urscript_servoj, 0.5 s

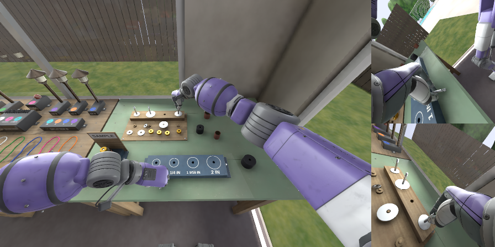R joints 90 6 -73 50 54 -47 16, 672 42 83, 5 3 -100, 86 50 6, 0, tips 15 38 124, 16 56 125, 7 45 65, -10 42 58. L joints 68 64 -86 134 50 -39 -23, 305 94 30, 26 -1 -97, 3 100 0, 0, tips 15 -37 124, 16 -55 126, 7 -44 67, -10 -41 58. Torso joints 463. Base. Head 0 48. Camera 150 0 529, 67 0 -74, 0 -100 0
servoj([1.5748, 0.1109, -1.2776, 0.8795, 0.9497, -0.8268, 0.2750]) # right
rq_move(255) # right
set_thumb([0.015, 0.038, 0.124]) # right
set_index([0.016, 0.056, 0.125]) # right
set_middle([0.007, 0.045, 0.065]) # right
set_ring([-0.010, 0.042, 0.058]) # right
servoj([1.1874, 1.1199, -1.5068, 2.3416, 0.8723, -0.6743, -0.4001]) # left
rq_move(255) # left
set_thumb([0.015, -0.037, 0.124]) # left
set_index([0.016, -0.055, 0.126]) # left
set_middle([0.007, -0.044, 0.067]) # left
set_ring([-0.010, -0.041, 0.058]) # left
set_torso([0.463])
set_base([0.000, 0.000, 0.0000])
set_head([-0.0009, 0.8371])

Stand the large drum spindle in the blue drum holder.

servoj([1.5747, 0.1105, -1.2775, 0.8785, 0.9499, -0.8264, 0.2744]) # right
rq_move(254) # right
set_thumb([0.016, 0.045, 0.122]) # right
set_index([0.017, 0.050, 0.123]) # right
set_middle([0.007, 0.045, 0.064]) # right
set_ring([-0.010, 0.041, 0.058]) # right
servoj([1.2193, 1.1459, -1.4725, 2.3918, 0.9103, -0.7099, -0.3626]) # left
rq_move(254) # left
set_thumb([0.016, -0.044, 0.122]) # left
set_index([0.017, -0.048, 0.123]) # left
set_middle([0.007, -0.045, 0.064]) # left
set_ring([-0.010, -0.042, 0.057]) # left
set_base([0.000, 0.000, -0.0001])
